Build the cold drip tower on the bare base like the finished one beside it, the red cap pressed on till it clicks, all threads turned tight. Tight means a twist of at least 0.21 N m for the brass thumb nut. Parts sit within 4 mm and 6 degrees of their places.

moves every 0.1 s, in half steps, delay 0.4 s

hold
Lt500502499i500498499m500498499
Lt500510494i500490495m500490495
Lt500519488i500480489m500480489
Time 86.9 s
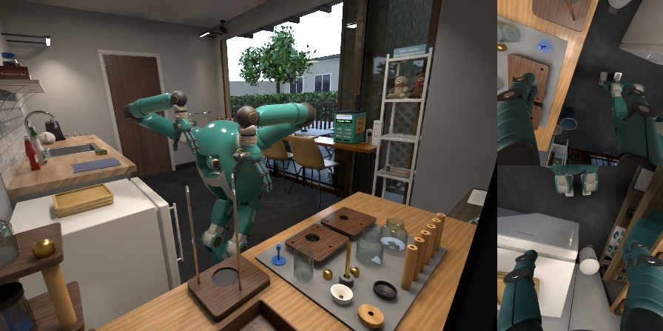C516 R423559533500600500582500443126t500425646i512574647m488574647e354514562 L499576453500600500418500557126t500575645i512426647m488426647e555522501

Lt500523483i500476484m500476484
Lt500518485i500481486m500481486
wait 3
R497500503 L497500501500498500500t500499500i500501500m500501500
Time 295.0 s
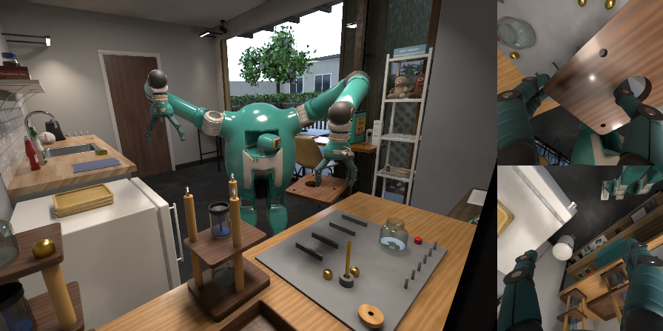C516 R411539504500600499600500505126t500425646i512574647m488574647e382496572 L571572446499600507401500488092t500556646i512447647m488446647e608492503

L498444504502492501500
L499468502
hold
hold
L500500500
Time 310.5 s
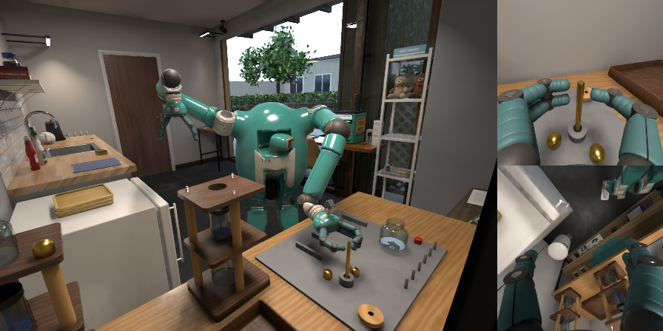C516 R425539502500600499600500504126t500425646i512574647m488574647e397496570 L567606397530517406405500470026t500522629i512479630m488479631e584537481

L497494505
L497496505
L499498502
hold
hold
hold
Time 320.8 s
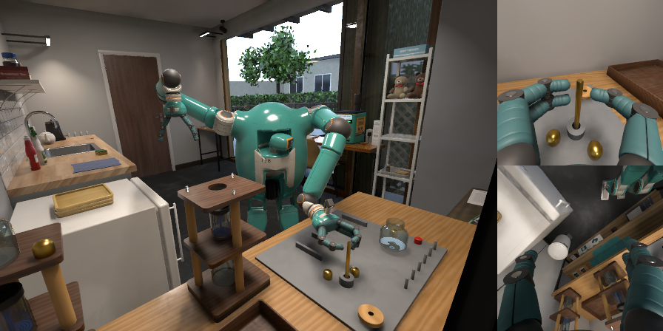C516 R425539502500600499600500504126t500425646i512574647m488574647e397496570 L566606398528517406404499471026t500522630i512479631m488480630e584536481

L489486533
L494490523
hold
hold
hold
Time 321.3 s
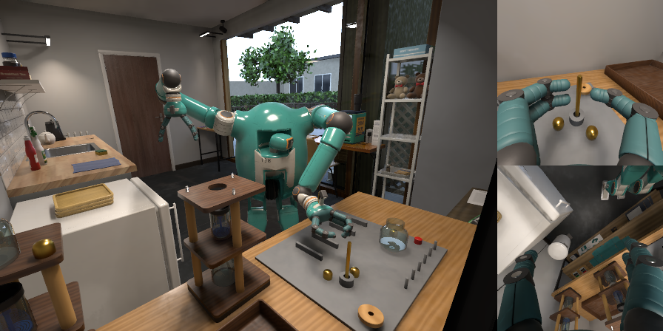C516 R425539502500600499600500504126t500425646i512574647m488574647e397496570 L563602408528517406404499471026t500522630i512479631m488480630e585530481

hold
hold
L504508482501500498500
L511516463
L515522454
L514522451
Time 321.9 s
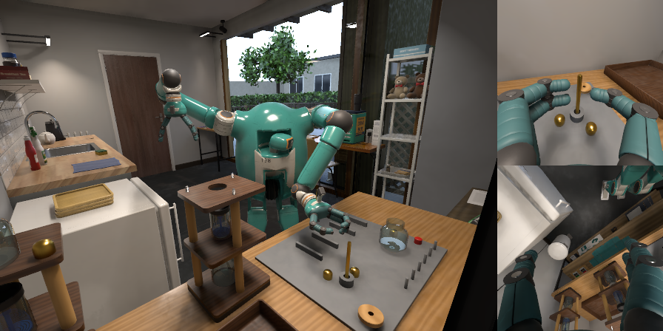C516 R425539502500600499600500504126t500425646i512574647m488574647e397496570 L563601410528517406404499471026t500522630i512479631m488480630e585528481

L511518461
L509514471
L505506485
hold
hold
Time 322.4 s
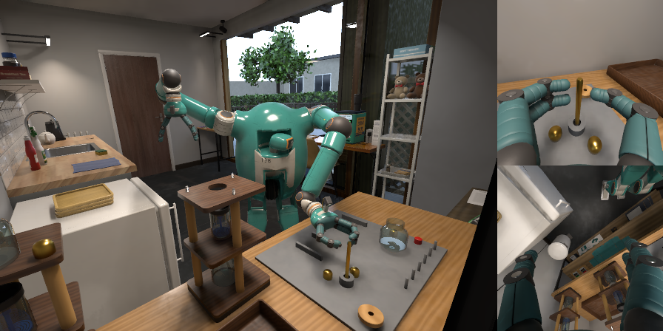C516 R425539501500600499600500504126t500425646i512574647m488574647e397496570 L566605399529517406404500471026t500522630i512479631m488480630e584534481

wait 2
L497496505
L496494509
Le491490500
L499498502
hold
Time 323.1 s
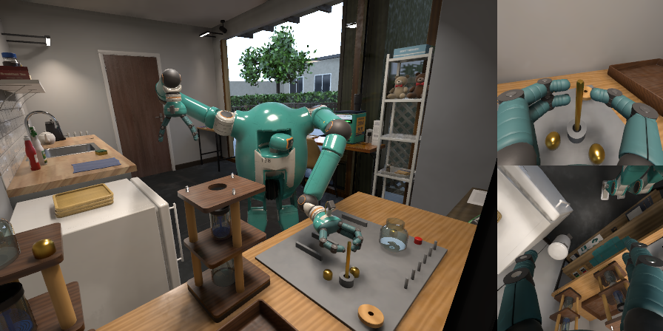C516 R425539502500600499600500504126t500425646i512574647m488574647e397496570 L567607397529517406404500471026t500522630i512479631m488480630e584537481

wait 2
L500500500t500493500i500505500m500505501
hold
Li500505500m500505500
Lt500497500i500505500m500506500
Lt500498500i500505500m500506500
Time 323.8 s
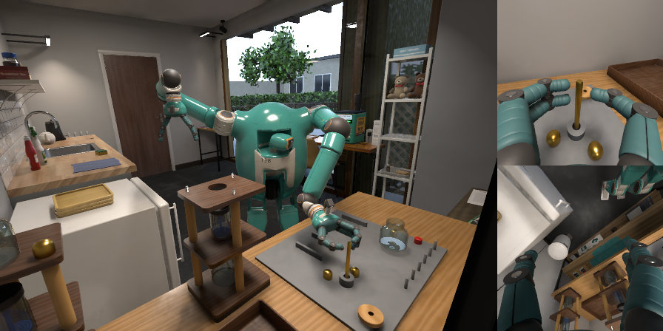C516 R425539502500600499600500504126t500425646i512574647m488574647e397496570 L566606398529518406404500471026t500522630i512479631m488480630e583535481

Lt500498500i500505500m500505500
Lt500497500i500505500m500506500
Lt500496500i500505500m500506500
Lt500496500i500505500m500506500
Lt500500499i500506499m500501499
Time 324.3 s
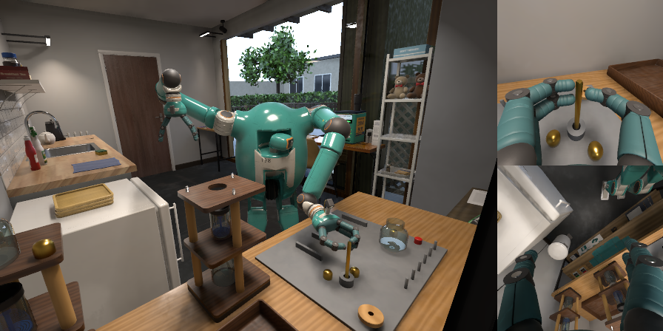C516 R425539502500600499600500504126t500425646i512574647m488574647e397496570 L566606398529517406404500471011t500515630i512486631m488487631e583535481

Lt500498498i500501499m500503498
Lt500496496i500501498m500504497
Lt500495496i500501498
Lt500494497i500502499m500504498
Lm500505498
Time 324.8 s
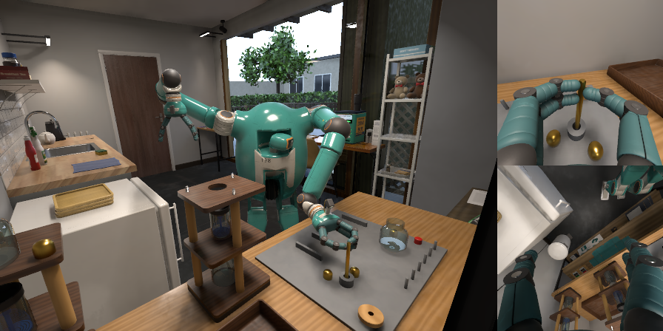C516 R425539502500600499600500504126t500425646i512574647m488574647e397496570 L566606398529517406404500471003t500513631i512492631m488492632e583535481

hold
hold
Lt500497498i500502499m500503498
Lt500501500i500500499m500501500
Lt500502500i500498500m500498500
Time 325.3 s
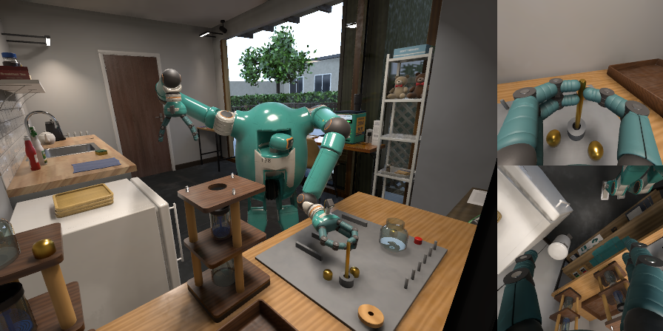C516 R425539502500600499600500504126t500425646i512574647m488574647e397496570 L566606398529518406404500471003t500513630i512492631m488492631e583535481

Lt500503500i500497500m500497500
Lt500505500i500493501m500492500
Lt500509499i500488500m500488499
Lt500507499
hold
hold
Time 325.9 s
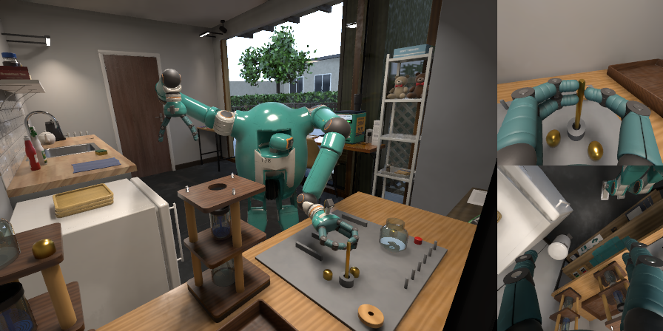C516 R425539502500600499600500504126t500425646i512574647m488574647e397496570 L566606398529518406404500471007t500515631i512490631m488490632e583535481

Li500499500
hold
hold
L498496508
L494490523
